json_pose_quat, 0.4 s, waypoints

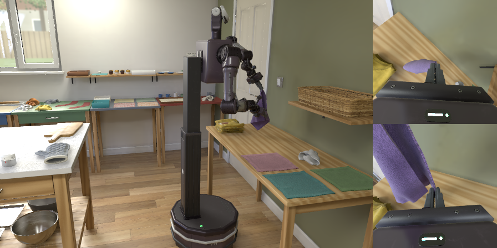R 464 24 185, 79 36 -49, 44 -90 5, 2. L 464 111 378, 61 -2 -79, 47 -79 39, 1. Base. Camera -556 -1789 676, 22 94 -27, 97 -23 0
{"right": {"position": [0.464, 0.024, 0.185], "rotation": [0.093, -0.839, -0.206, -0.494], "gripper": 0.002}, "left": {"position": [0.464, 0.111, 0.378], "rotation": [0.116, 0.897, 0.301, 0.303], "gripper": 0.001}, "base": [0.000, 0.000, 0.000]}

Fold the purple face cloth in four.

{"right": {"position": [0.462, -0.002, 0.193], "rotation": [0.061, -0.836, -0.273, -0.472], "gripper": 0.000}, "left": {"position": [0.464, 0.115, 0.370], "rotation": [0.089, 0.931, 0.172, 0.310], "gripper": 0.000}}
